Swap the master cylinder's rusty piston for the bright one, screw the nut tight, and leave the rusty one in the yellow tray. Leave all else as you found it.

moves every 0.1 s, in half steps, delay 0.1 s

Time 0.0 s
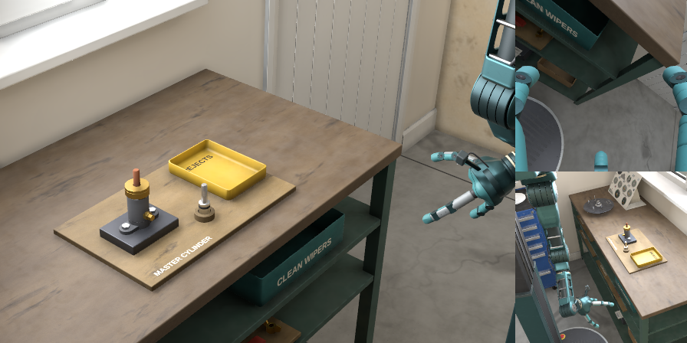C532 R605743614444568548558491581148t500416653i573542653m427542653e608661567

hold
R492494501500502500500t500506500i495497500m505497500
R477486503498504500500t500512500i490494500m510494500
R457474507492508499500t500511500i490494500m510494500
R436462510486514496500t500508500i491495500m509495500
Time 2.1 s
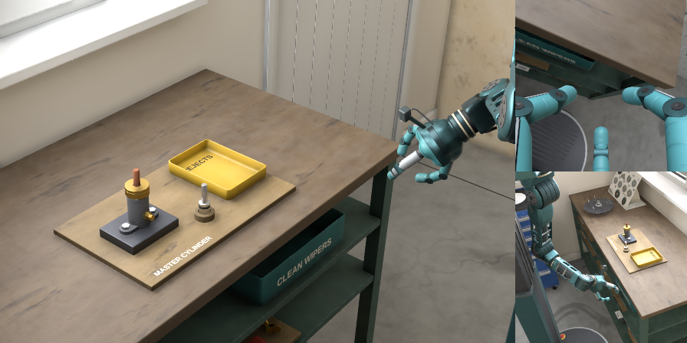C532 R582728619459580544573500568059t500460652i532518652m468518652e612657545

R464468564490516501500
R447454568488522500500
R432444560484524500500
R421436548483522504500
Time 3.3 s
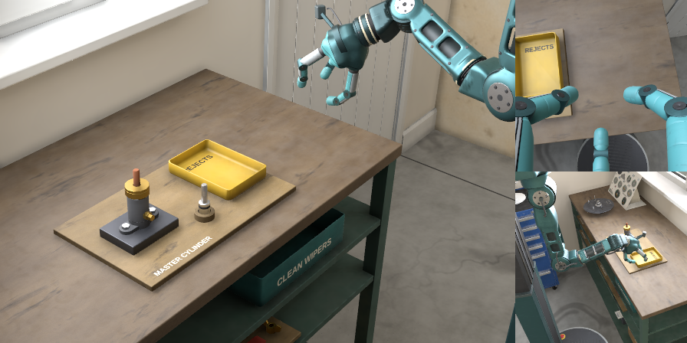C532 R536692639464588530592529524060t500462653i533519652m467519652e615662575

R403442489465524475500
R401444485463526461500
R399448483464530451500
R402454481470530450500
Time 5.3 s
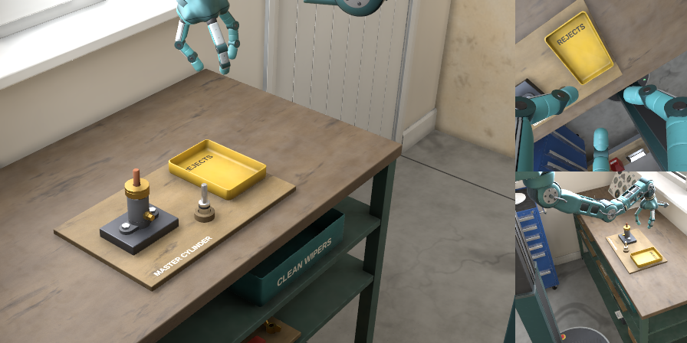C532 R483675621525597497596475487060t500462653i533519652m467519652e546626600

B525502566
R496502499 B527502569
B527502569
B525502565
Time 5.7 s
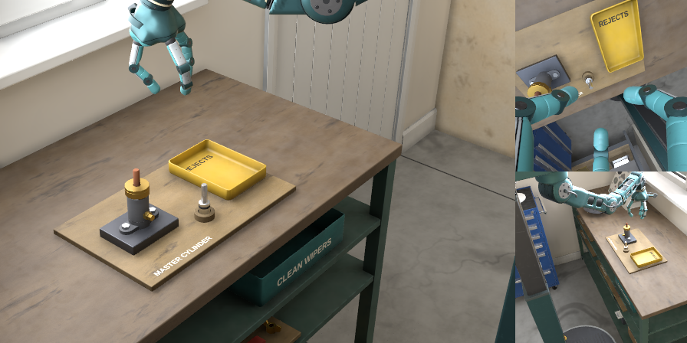C532 R464675598526597502596474508060t500462653i533519652m467519652e531626590

B522501558
B518501546
B513501533
R504498502 B507500518
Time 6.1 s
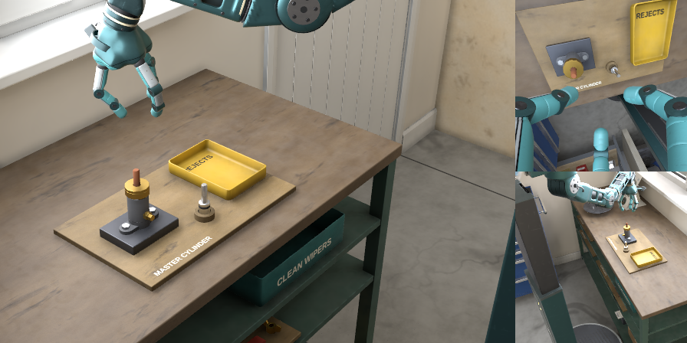C532 R455675581525597506594474521060t500462653i533519652m467519652e523626583

hold
hold
hold
hold
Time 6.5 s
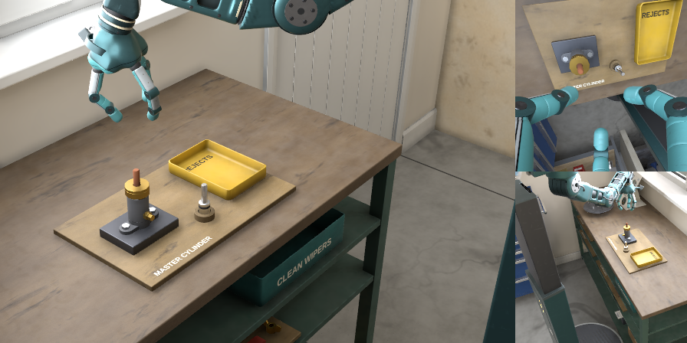C532 R455675579525597506594474522060t500462653i533519652m467519652e521626581

hold
hold
R500504500
R502516500e500516500
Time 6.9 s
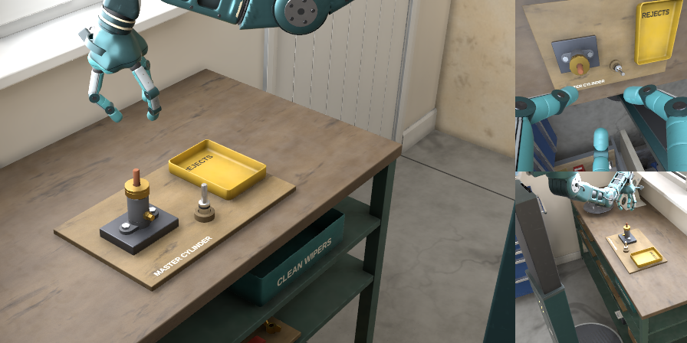C532 R454675579525597506594474522060t500462653i533519652m467519652e521626581

R502532500e500532500
R500546500e500542500
R498550500e500544500
R498548500e500544500
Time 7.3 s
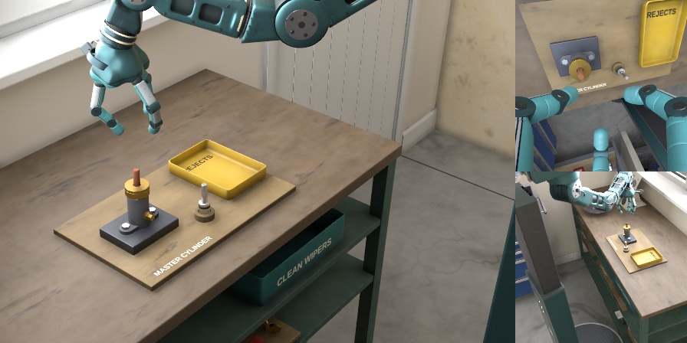C532 R454683579525597506594474522060t500462653i533519652m467519652e522632581

R500544500e500544500
R502540500e500542500
R502534500e500540500
R500522500e498534500
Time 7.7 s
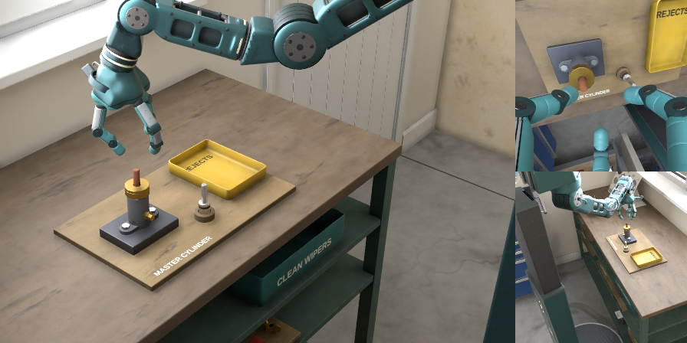C532 R454694579525597506594474523060t500462653i533519652m467519652e522644581

hold
hold
R500500500
hold
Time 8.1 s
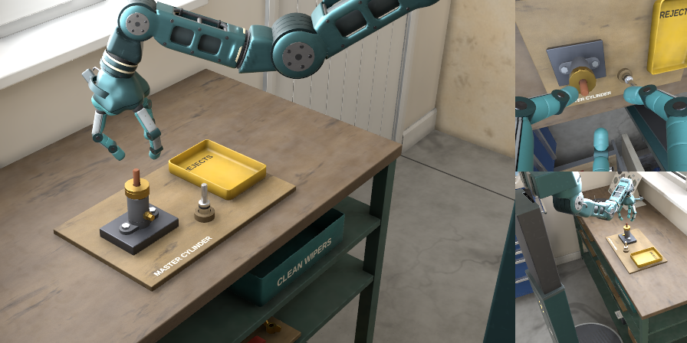C532 R454695579525597506594474523060t500462653i533519652m467519652e521646581

hold
R495522495500502498500
R489544491501506496500
R488560486501506496500
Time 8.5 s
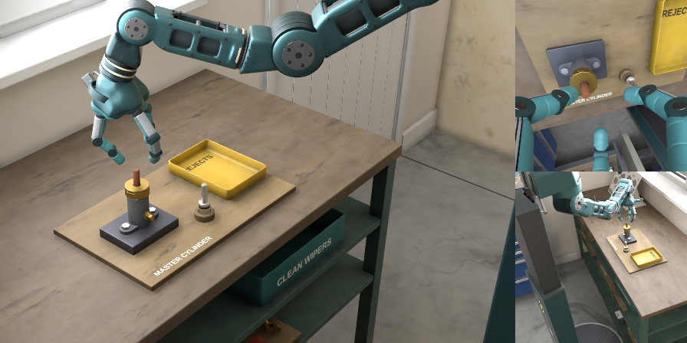C532 R454698578526596506594473521060t500462653i533519652m467519652e521645581

R488566486500506498500
R495562491
R498546498
R500530500
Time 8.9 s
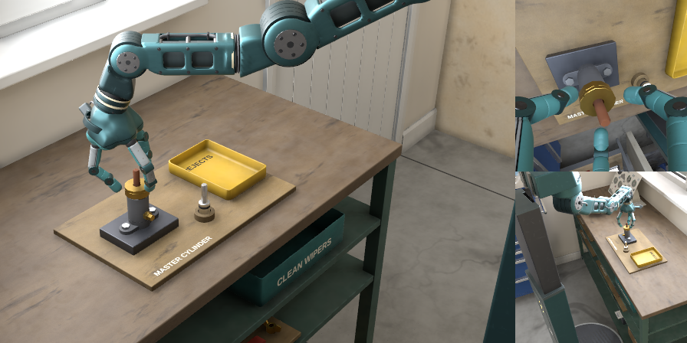C532 R452712576528596505594471518060t500462653i533519652m467519652e517639579

R500516500
hold
hold
hold
hold
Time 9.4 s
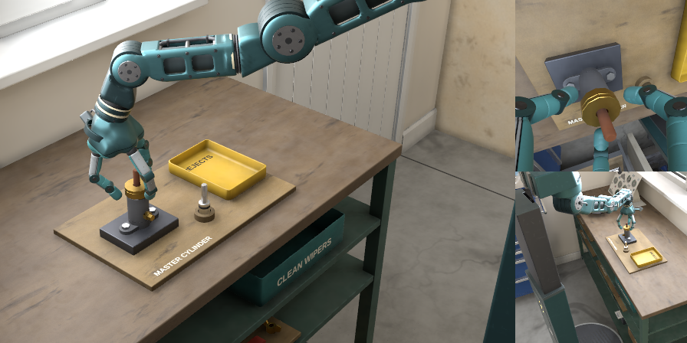C532 R452714576528596505594472518060t500462653i533519652m467519652e517638579

Rt500506500i496498501m504498501
Rt500512500i491495501m509495501
R498500500500498500500t500508500i493496500m507496500
Rt500507498i491495497m509495497
R500500500500498500500t500514493i483490491m517490491
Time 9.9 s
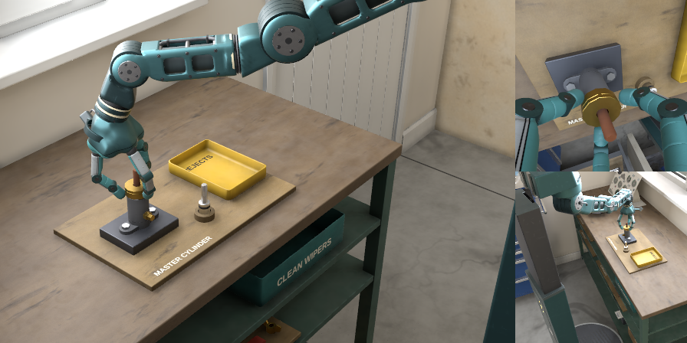C532 R452714576528596505594472519044t500470653i526515653m474515653e516637579

R502500500500498500500t500520490i476486486m523486487
R502498500500498500500t500523489i473485484m526485485
R500498500500490500500t500523489i473484484m527485484
R502496498500452500500
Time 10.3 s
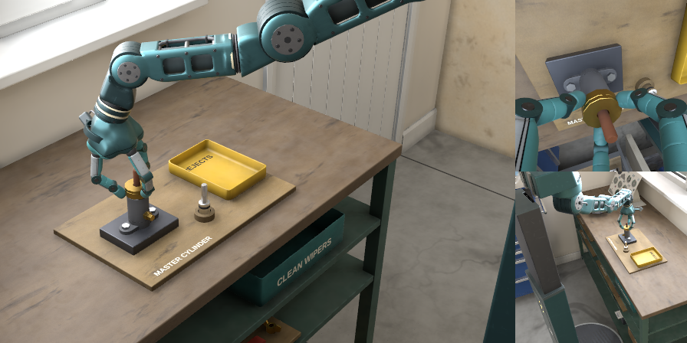C532 R452714576528596506594472520039t500472651i524514651m477514651e516638579

R504496499500410500500
R504496497500388500500
R504496499500382500500
R506496499500380500500
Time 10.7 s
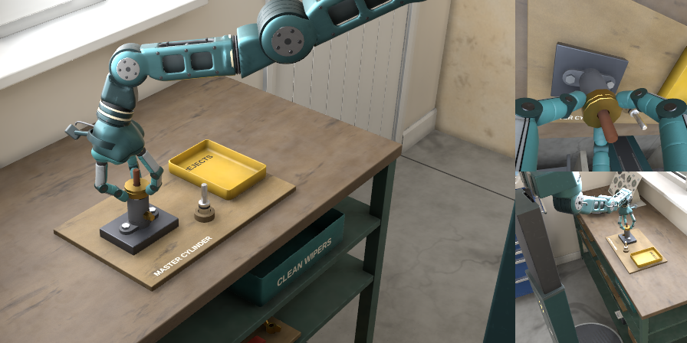C532 R452714575521596520570471566038t500472651i524514651m477513651e517638579

R506496501500380500500
R504496501500382498500
R504496502500382498500
R504496502500382500500
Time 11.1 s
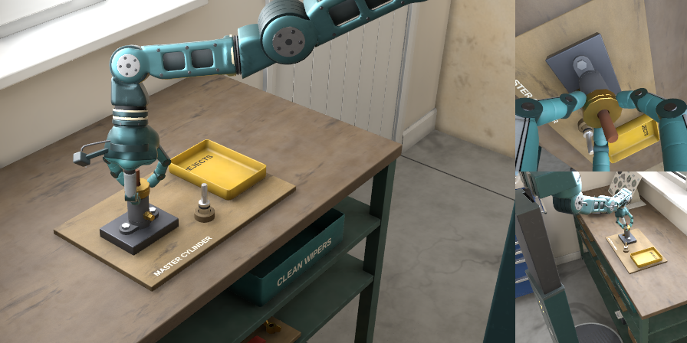C532 R452714575495596528482471594038t500472651i524514651m477513651e516637579

R503496504500382500500
R501496504502382500500
R501496504502382500500
R499496504502382500500
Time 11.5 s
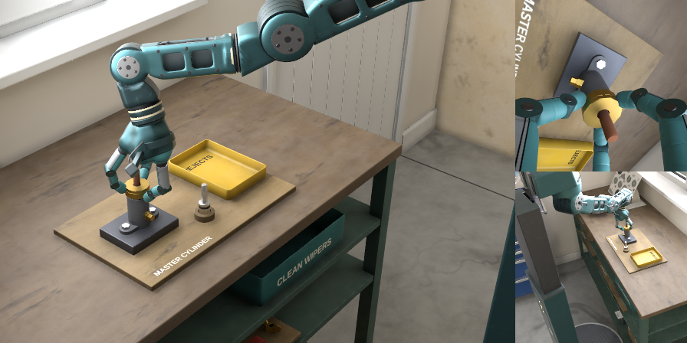C532 R452714576476596516421471555038t500472651i524514651m477513651e516638579

R499496504502382500500
R498496504502380500500
R498496504502380500500
R496496501502380502500
